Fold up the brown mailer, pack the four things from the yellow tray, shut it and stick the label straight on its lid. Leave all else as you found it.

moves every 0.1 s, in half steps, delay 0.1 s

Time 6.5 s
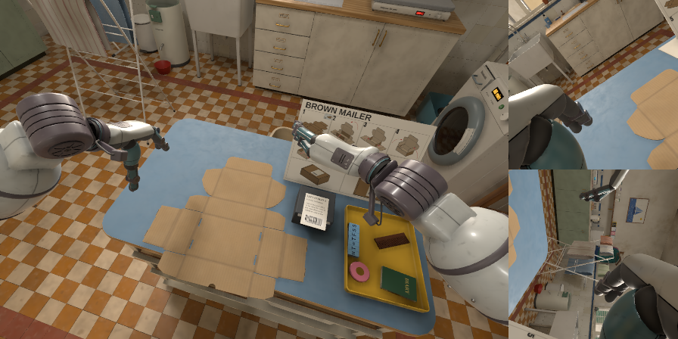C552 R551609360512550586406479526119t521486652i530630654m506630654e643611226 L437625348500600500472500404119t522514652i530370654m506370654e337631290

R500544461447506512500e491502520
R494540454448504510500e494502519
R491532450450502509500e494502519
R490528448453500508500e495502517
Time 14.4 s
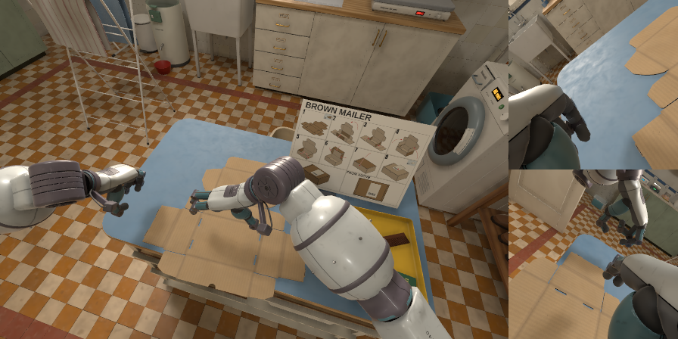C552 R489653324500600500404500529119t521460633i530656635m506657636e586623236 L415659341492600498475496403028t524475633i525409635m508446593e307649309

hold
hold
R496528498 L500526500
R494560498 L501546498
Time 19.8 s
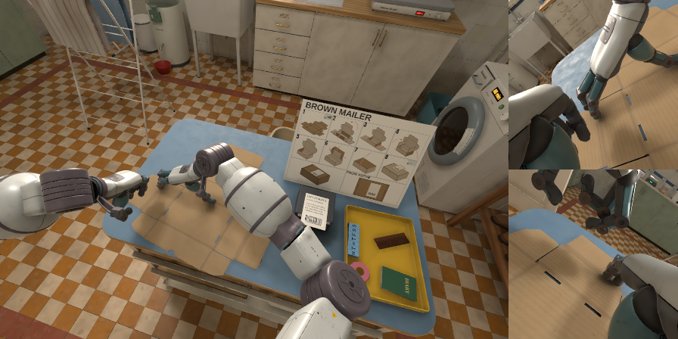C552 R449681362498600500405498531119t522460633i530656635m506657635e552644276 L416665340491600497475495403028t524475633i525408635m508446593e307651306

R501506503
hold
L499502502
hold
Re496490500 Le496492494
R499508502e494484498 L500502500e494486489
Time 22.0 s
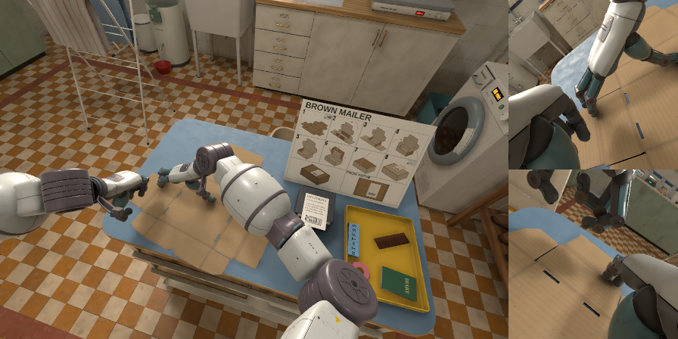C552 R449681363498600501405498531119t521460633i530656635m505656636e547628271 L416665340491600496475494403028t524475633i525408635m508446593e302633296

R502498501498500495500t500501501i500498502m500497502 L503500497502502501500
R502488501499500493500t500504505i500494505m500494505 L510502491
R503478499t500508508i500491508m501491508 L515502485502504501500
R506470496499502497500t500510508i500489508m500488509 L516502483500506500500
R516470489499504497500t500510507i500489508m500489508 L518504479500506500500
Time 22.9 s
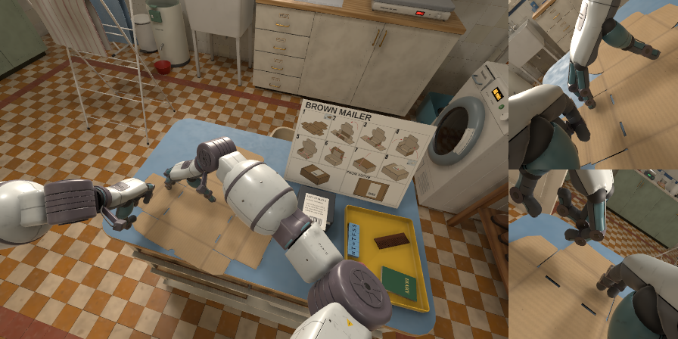C552 R454674360502600499406502535119t522475645i530636650m506637651e552625269 L421667335491600498469495405028t524475633i525408635m508446593e306636296

R539494471500508500500t500505504i500489503m500489502 L522508475500508500500
R539494471500508500500t500508505i500490501m500489500 L522506475500508500500
R538494473500510500500t500510505m500490500 L521506476500506500500
R538496473498510499500t500511504i500497500m500496500e535488465 L518506477500506500500
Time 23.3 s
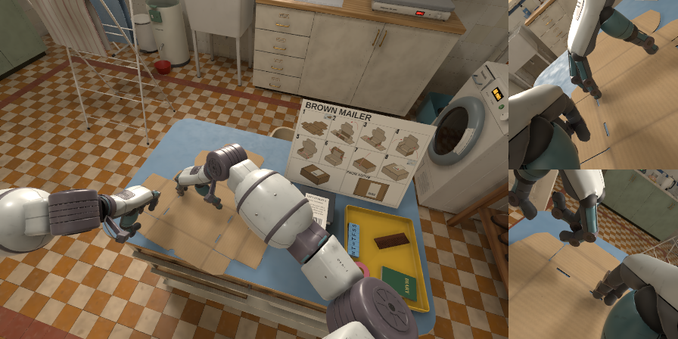C552 R462673354502600500409502541119t521481649i529621655m506622655e559624261 L425668329491600499464495407028t524475633i525408635m508446593e308639296

R535498474497508501500t500511502i500496500m500497500e531488468 L518508477500506500500e509506504
R532498477499508502500t500511501m500499500 L518508479500506500500
R529498478500506500500t500503501m500498500 L517506481500506500500
R529500478498506499500t500512502i500491501m500495500 L514504482498506499500
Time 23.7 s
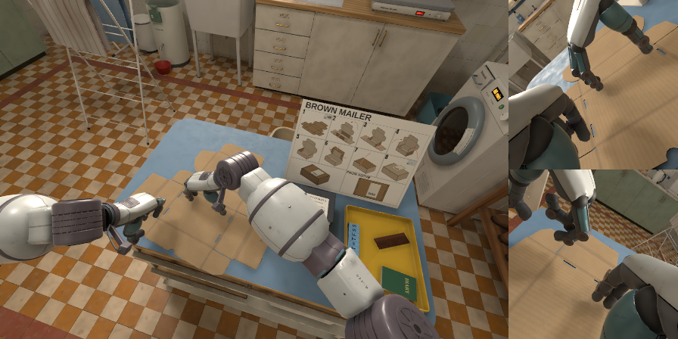C552 R470672349501600500412501547101t521495654i529616655m506617655e566622253 L429670325491600499460496408028t524475633i525408635m508446593e311641297

R528500481498506499500t500502500i500501500m500500499 L513504484
R522506484500506500500t500499499m500502500 L513504484500504500500
R516512487500504500500t500496498 L513506486500504500500
R508518492t500498500i500499500m500500501 L512504488500504500500
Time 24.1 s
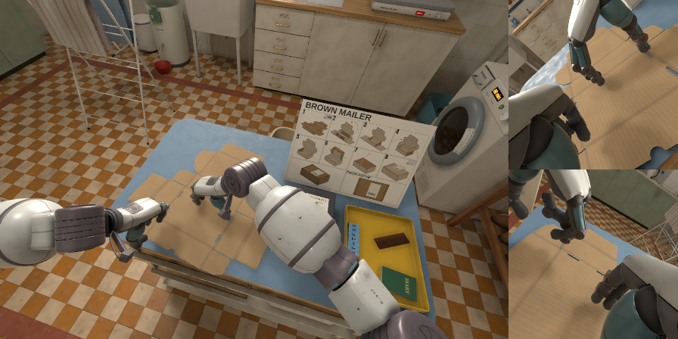C552 R475672345502600499414502551093t522501655i529613655m506615654e570621248 L432671322491600499458495410028t524475633i525408635m508446593e313643297

R503518497t500509501i500492501m500496500 L509504489500504500500
R502512501t500500499i501500500m500500499 L505502493
Rt500499500i500501500m500500499
R500500500t500497499i500505499m500502500 L500500500
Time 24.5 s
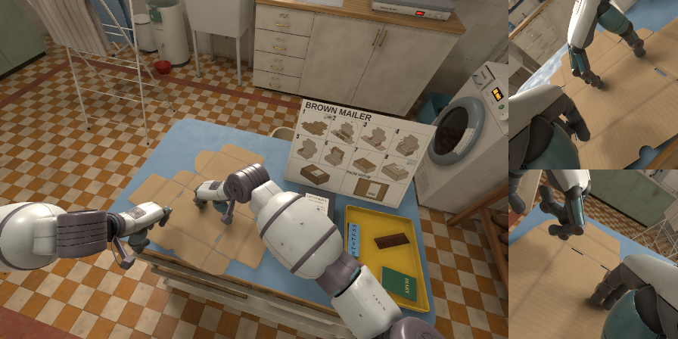C552 R476676344501600499414502552090t522503654i530612655m506614654e570622246 L434671319491600500455495411028t524475633i525408635m508446593e315644297

hold
Li503505503
hold
Li504510497
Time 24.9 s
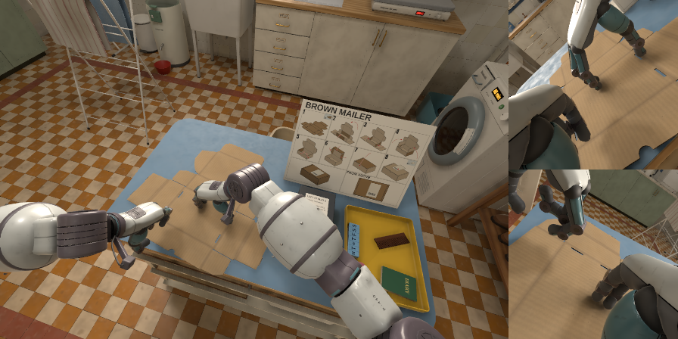C552 R476676343502600499414502552096t522500653i530616654m506616654e570622246 L434671319491600500455495411027t524475633i525410636m508446593e315644297

Li503510496
Li503510496
Li502509495
Li501509495
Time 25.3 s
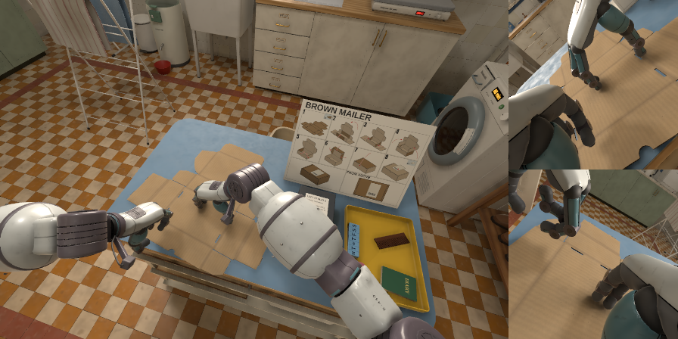C552 R476676343502600499414502552096t522500653i530616654m506616654e570622246 L434671319491600500455495411021t524475633i530422633m508446593e315644297

Li500509494
Li500508494
Li500508494
Li500507493
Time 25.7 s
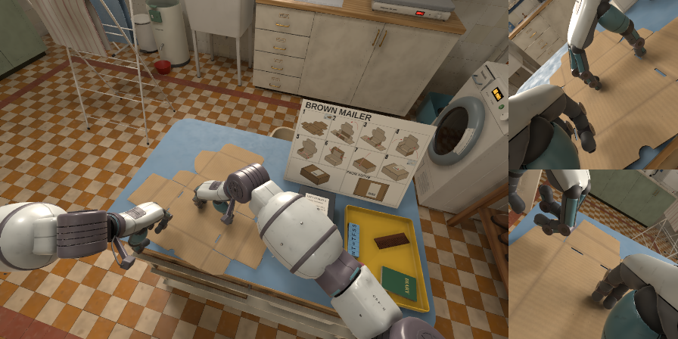C552 R477676344502600499414502552096t522500653i530616654m506616654e570622246 L434671319491600500455495411015t524475633i531434626m508446593e315644297

Li499507494
Li499507495
L500504500i499506496
R500504500502500501500 L502530501i500506495
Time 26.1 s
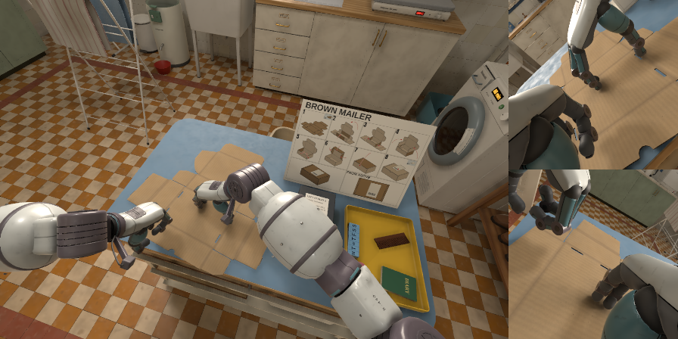C552 R477676344502600499414502552096t522500653i530616654m506616654e570622246 L434671319491600500455495411011t524475633i531442619m508446593e315644297

R499510502503502503500 L506556502i500506495
R501516503 L506560501i499506496
R504520502 L504546502i499506496e495508487
R504526502m499502501 L502526501i499505495
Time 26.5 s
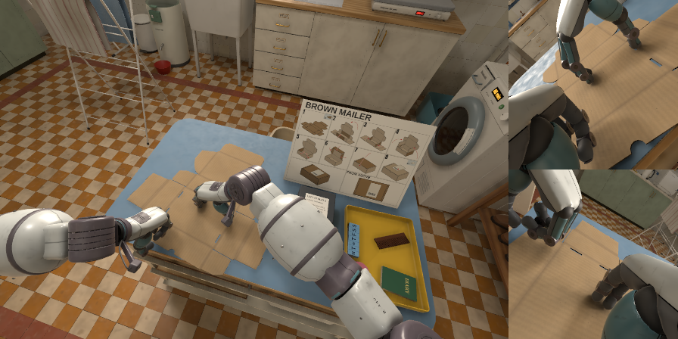C552 R476676344500600501415499552096t522500653i530616654m506615654e570623245 L435680319490600499455495411007t524475633i530451612m509446593e314647294

R506532502 Li500505495
R506534502 Li500505495
Rm499504502 Li500504496
Rm498504502 L502502505
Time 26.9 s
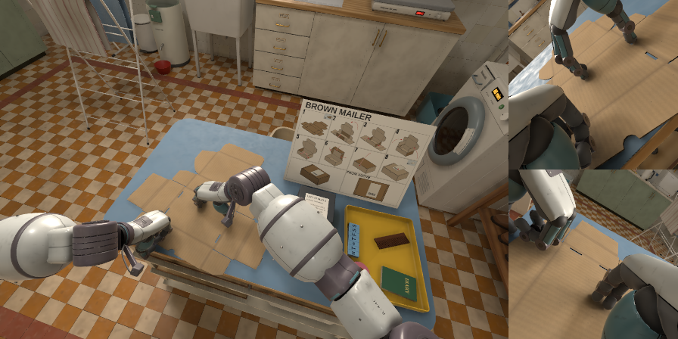C552 R476676344500600501415499552096t522499653i530616654m507614653e570623245 L435683319491600500455496411003t524475633i529458606m508446593e314647293

Rt499502500m498505502
hold
Ri500499500m498506502
Rt499502501m497506503 L503502508
L504502511
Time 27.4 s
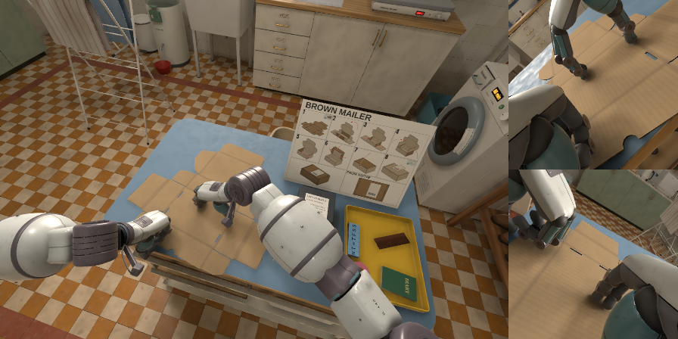C552 R476676344500600501415499552096t522499653i530616654m507614653e570623245 L435683319491600500455496411002t524475633i529460604m508446593e314647293

Rt498503501m497507503
hold
Rm497508502
hold
Rm497509501 L500504504
L500508504
Rt498502500m497510501 L501512503497502501500
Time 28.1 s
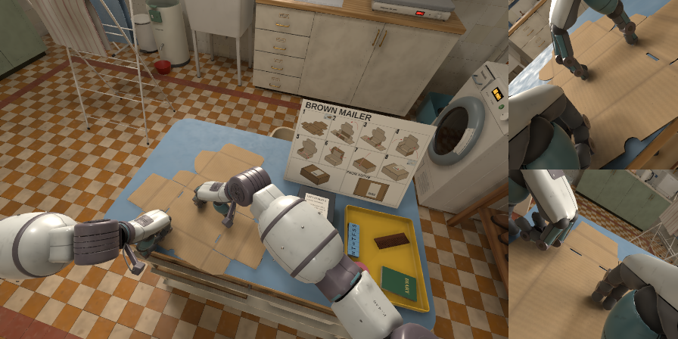C552 R476676344499600502415498552095t522500654i530616654m506614655e570623244 L435683319491600500455496411002t524475633i529460604m508446593e314647293

R502504505500500500500 L500502504500500500500
L502502505500500500500
R499506506t500500499m498507500 L500502504
Ri500501500m501497499
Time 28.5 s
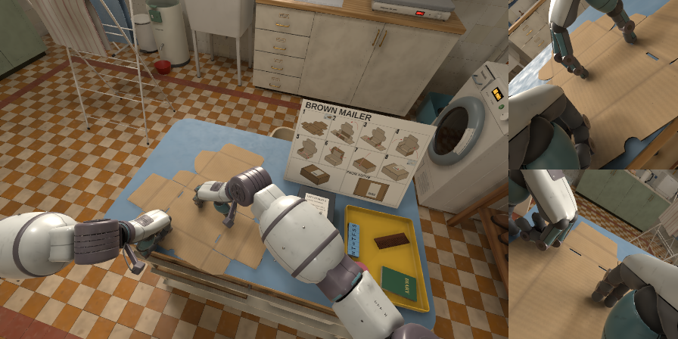C552 R476676344499600502414498552099t520500654i530616654m504623656e571623244 L435683320491600499454495411002t524475633i529460604m508446593e314647293

Rt501500500m501496499
Rm502494499
R500508500498500499500m502495500
R503524497496500498500m501496500 L503506503497502501500
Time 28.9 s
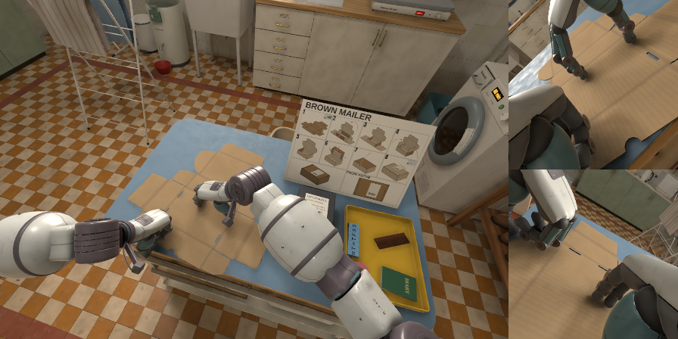C552 R476676345499600502414498552098t520500653i530616654m505619654e570623244 L435683320491600499454495411002t524475633i529460604m508446593e314647293

R506536496494500498500t502500500 L506506507
R506538496m501496501 L508506512
L509506515
Rm501495502 L508506517
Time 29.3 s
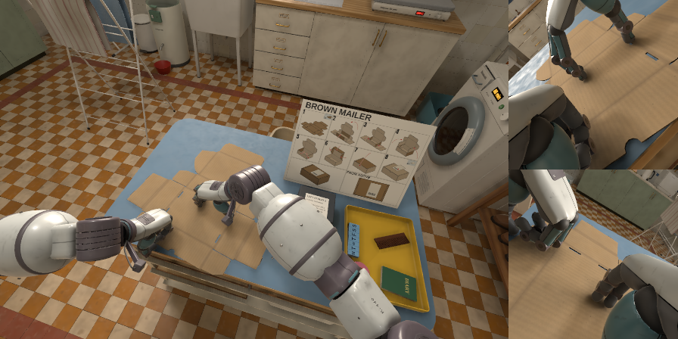C552 R476676345500600501414499552098t520499653i530617654m506618653e570623245 L436683320490600498454494412002t524475633i529460604m508446593e315647294

Rt503501501 L507506514
Ri500499500
Rm501494503
hold
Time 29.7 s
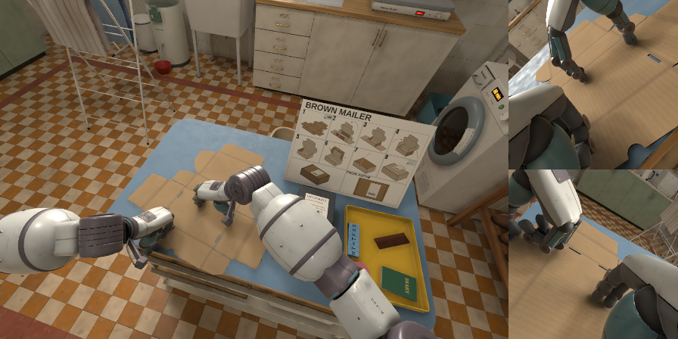C552 R476676345500600501415499552098t520499653i530616654m506618653e570623245 L437683322490600498454494412004t524477634i529460604m508446593e316647294

R507538494
Rm500494502
L504504511
Rt504501500m501493502 L504502511
Rm501493502 L505498509
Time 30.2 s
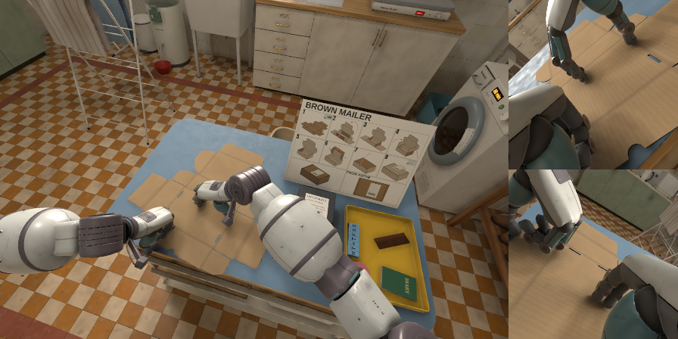C552 R476676345499600502414499552097t520499653i530616654m506618654e570624245 L437683322490599498454494412004t524477634i529460604m508446593e316647294

L505494509
hold
Rt504502501m500492502 L505498504
L500500496
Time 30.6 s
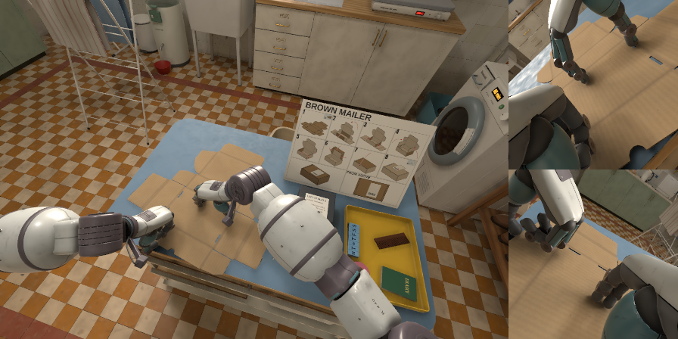C552 R476676345499600502414498552097t521499653i530616654m506618654e570624245 L437682322490600498454494412005t524478635i529460604m508446593e316647295

L496504489
L497512492
Rt504503500 L499516497
hold
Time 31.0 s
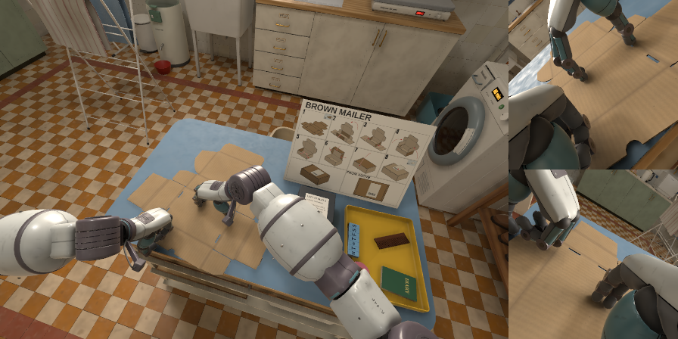C552 R476676345499600502414498551097t521499653i530616654m506617654e570624245 L436683320490600498454494412002t524475633i529460604m508446593e315647293

Rm501491501 L502506505
L504506511
L505506513
Rt504504501 L508504517
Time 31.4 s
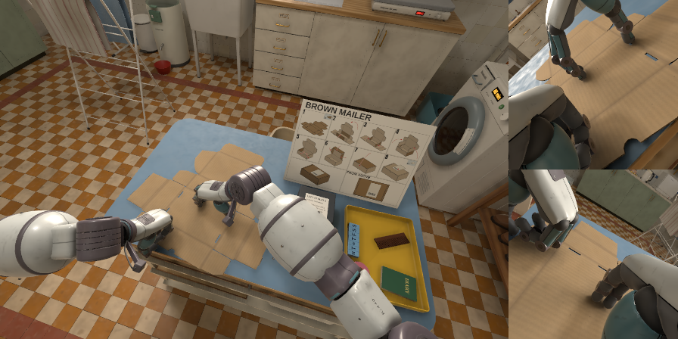C552 R476676345499600502414498551098t521499653i530616654m506617654e570624245 L436683320490600498454494412002t524475633i529460604m508446593e315647293

L508502517
L509494515e506494511
Rm500490502 L509488515e507492514
L507480514
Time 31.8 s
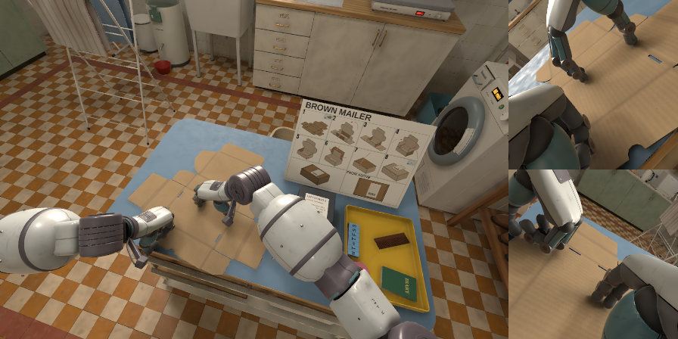C552 R476676345499600502414498551098t521499653i530616654m506617654e570624245 L437683322490600498454494412004t524477634i529460604m508446593e316647294

Rt504505502 L507474514
L508470517
L511468520
L513466525
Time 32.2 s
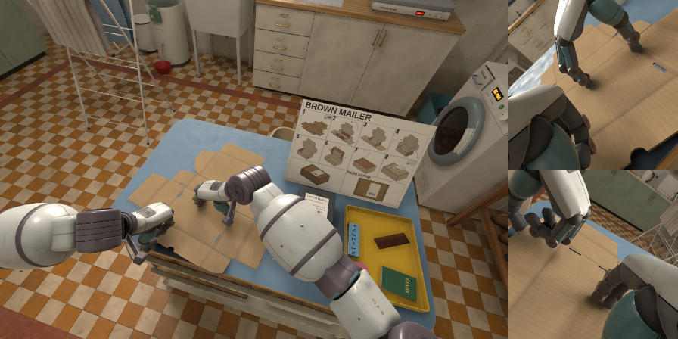C552 R476676345499600502414498551097t521499654i530616654m505617655e570624245 L437678323490600498453494412006t524479635i529460604m508446593e317646297

Rt504505500m501490501 L518466529
L520468535
L519474537
L513488525
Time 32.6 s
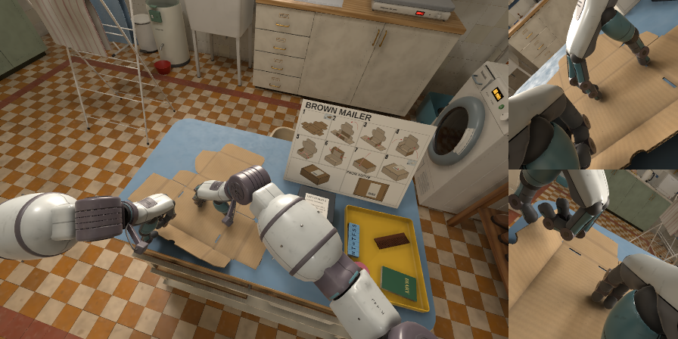C552 R476676345499600502414498551097t521499653i530616654m505617654e570624245 L439671327490600498453494412006t524479635i529460604m508446593e320644301

Rm502489501 L509498515
Rt504506501 L505504509
hold
hold
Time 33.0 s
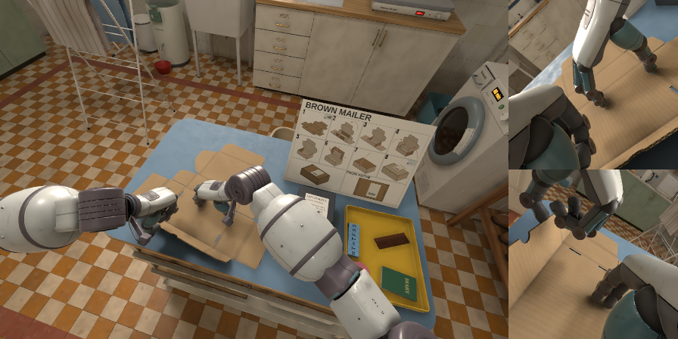C552 R476676345499600502414498552097t521499653i530616654m506617654e570624245 L441669329490600498453494412005t523478634i529460604m508446593e322643302

L510502517
Rt504507501 L516496533e514492517
Rm501488501 L523496547e519490521
L526504551e523494518
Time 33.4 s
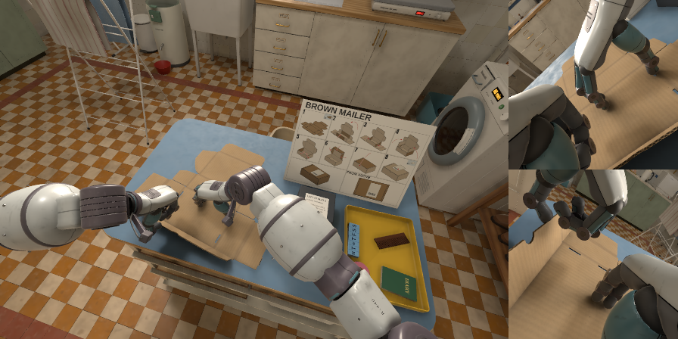C552 R476676345499600502414498552097t521499653i530616654m506617654e570624245 L442668332490600498454494412004t523477634i529460604m508446593e324643304

L525514548e521500511
L522522544e517504507
L520522539e515504505
Rt503508501 L518524534e512504503
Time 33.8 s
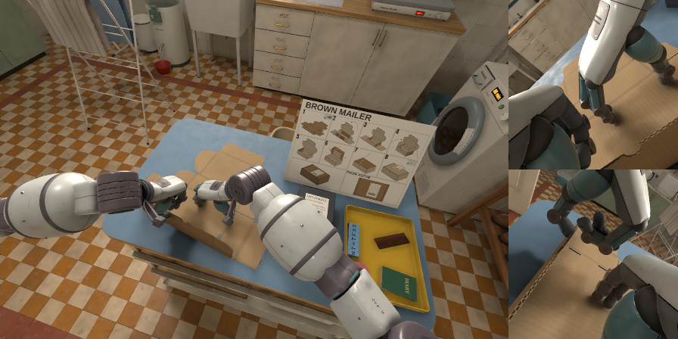C552 R476676345499600502414498552097t522499653i530616654m506617654e570624245 L446668339490599498454493412003t524476633i529460604m508446593e328642307

L514524528
Rm501487501 L510524522
Rm501487502 L508520517
L505518513
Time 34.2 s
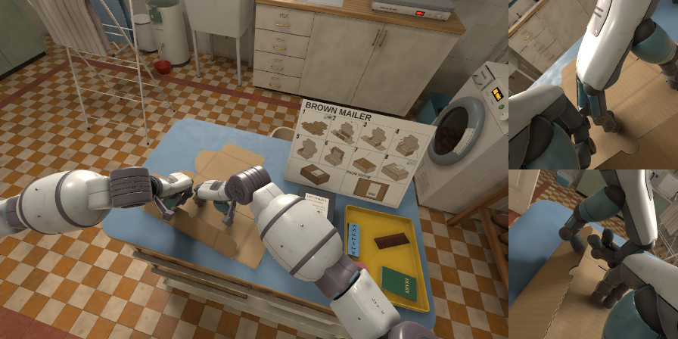C552 R476676345499600502414498552097t522499653i530616654m506617654e570624245 L449672346490599498454494412002t524476633i529460604m508446593e331643308

L504516511
Rt503508501m501486501 L503516508
L503516508
Rt504508501 L503516508
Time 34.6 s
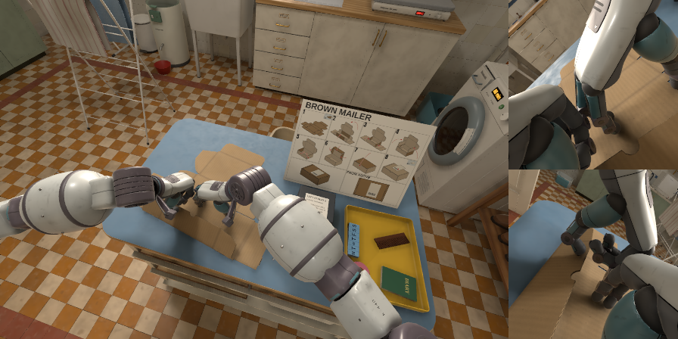C552 R476676345499600502414498552097t521499653i530616654m505618655e570624245 L449673346490599498454494412003t523476633i529460604m509446593e331643308

L503516508
L503516508
Rt504509501
Rm502485500
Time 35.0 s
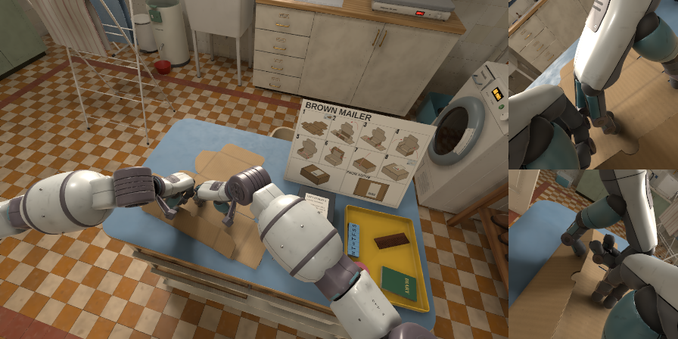C552 R476676345499600502414498552097t521499653i530616654m505617655e570624245 L450674347490599498454494412003t523476633i529460604m508446593e331643308

hold
hold
hold
Rm501488501
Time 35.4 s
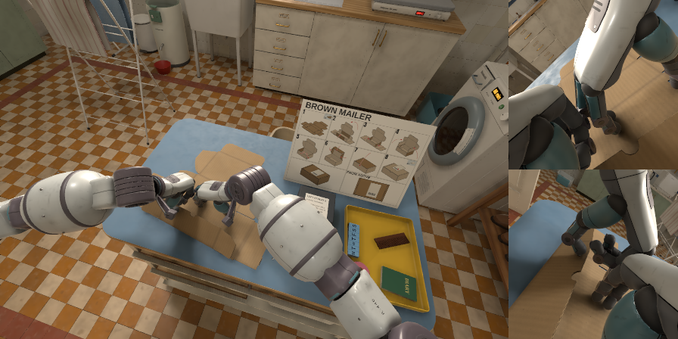C552 R476676345500600502414499552095t521500653i530616654m506615654e570623245 L450674347490599498454494412003t523476633i529460604m508446593e331643308

Rm501488502
Rt504509502m501489502
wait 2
Rm501490501
hold
Rt505508500
Rm500491501
hold
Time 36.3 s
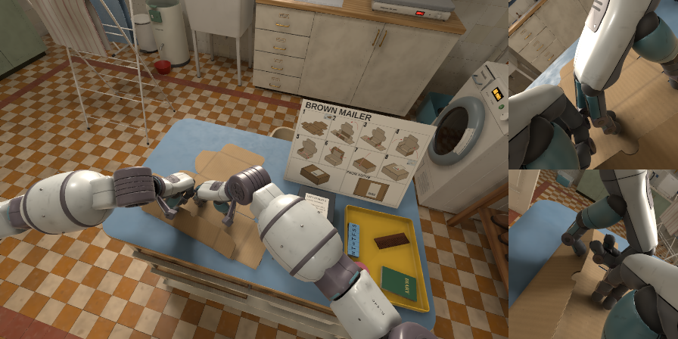C552 R476676345500600502414499552095t521500654i530616654m506615654e570623245 L450674347490599498454494412003t523476633i529460604m509446593e331643308

Rt505508501
Rm500492501
hold
Rm501492502
Rm501493502
L501508503
L496494494
Rt505507501m500493502 L490484483
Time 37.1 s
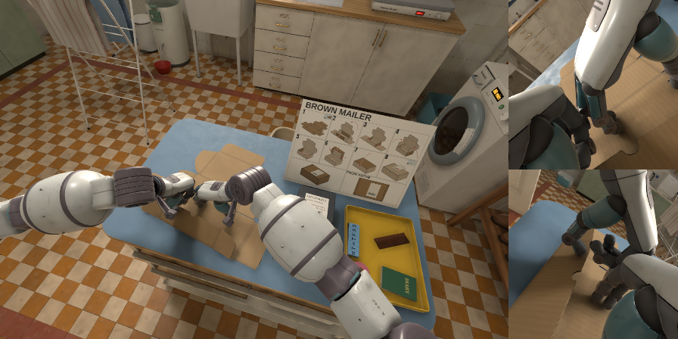C552 R476676345499600502414498551095t521500653i530616654m506615654e570623245 L450674346490599498454494412003t523476633i529460604m508446593e331643308

Rm500494502 L483476469
L479472463
L481470463e481490498
L487476475e488490502
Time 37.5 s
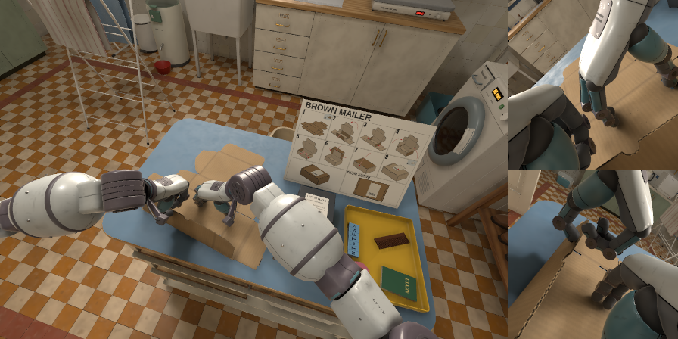C552 R477676345499600502414498551095t522500653i530616654m506615654e570623245 L446669340490600499454494412003t524476633i529460604m508446593e328642307

Rm499495501 Le495494502
L500500500
Rm499496502
hold
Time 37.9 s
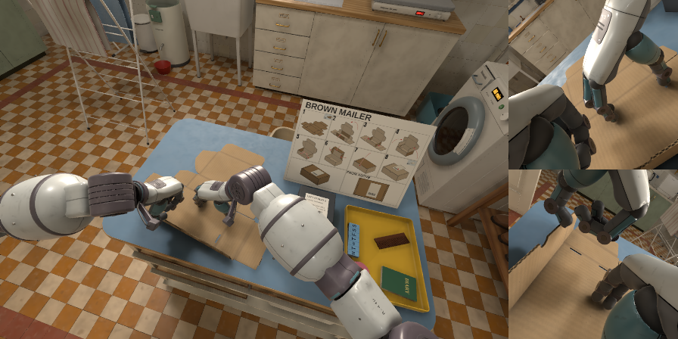C552 R476676345499600502414499551095t521500653i530616654m506615654e570623245 L444665337490600499454494412002t524475633i529460604m508446593e326641307

hold
hold
Rm499497502 L501504503
Rt504506501
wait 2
R503508497t502506501i500497500m500496501 L494484515499498493500t500488500i501485518
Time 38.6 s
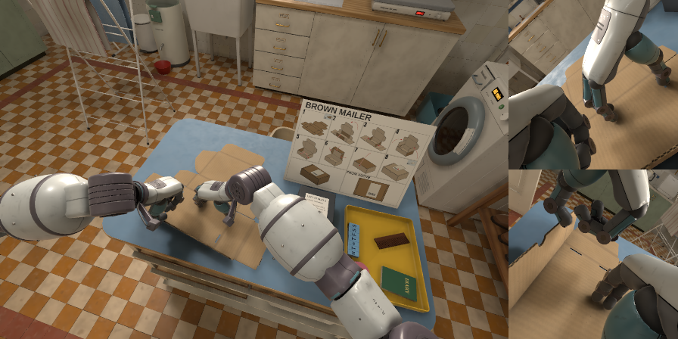C552 R476676345499600502414498551095t521500653i530616654m506615654e570623245 L444665336490600499454494412002t524475633i529460604m508446593e326641307

R503476497494506498500t501507500i500493500m500494500 L485466529497498486500t500492501i497459531
R501438494496516498500t499507500i500490501m501490500 L479462554499500487500t500497500i497461524
R496408489498528499500t498508499i500490500m500490499e520462500 L481472570500500491500t500506499i495469511
R492420477498544499500t499509500i500489500m500490500 L481482583501500494500t500508499i496483503
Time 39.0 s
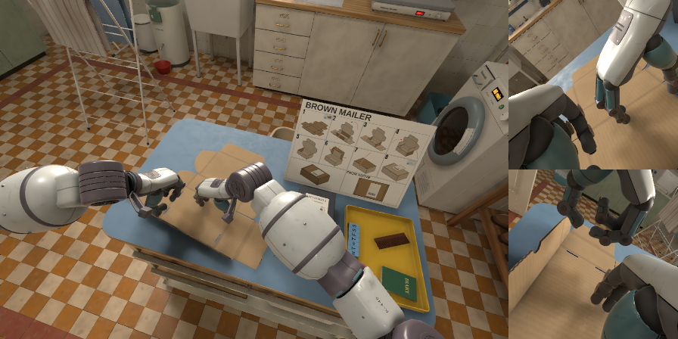C552 R477673344500600500415500553084t523507654i530611654m506610655e571621245 L443661340496600498454496411007t524467634i530433630m508446593e322639306

R489442471498558499500t499510500i500490500m500490500 L485490589502500496500t500506500e490476513
R488462468500564500500t500510500i500489500m500489500 L494496595503500499500e502478516
R485468469502566501500t500509500i500489500m500489500 L504498596503500499500t500501500e517484521
R483476464503566499500t500509500i500489500m500489500 L522504590503500499500e535494524
